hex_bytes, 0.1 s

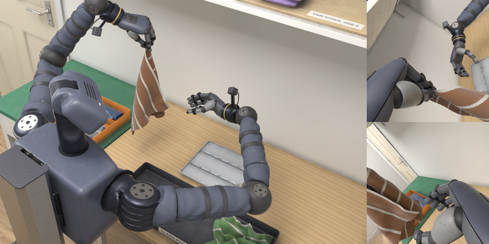R 68 871 1188, -95 31 6, 6 0 100, 52, tips 15 13 124, 21 81 125, 4 80 125, -12 81 122, -27 83 110. L -93 670 1242, 31 91 28, -94 26 22, 0, tips 15 -46 125, 21 -55 127, 3 -46 124, -12 -47 122, -28 -49 109. Camera 1183, 3 62 78, 100 -5 0

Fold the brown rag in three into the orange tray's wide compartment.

800800800800800800751800800800800800800800800800800800800800800800800800800800800800FFA800800800800800800800800800800800800800800800
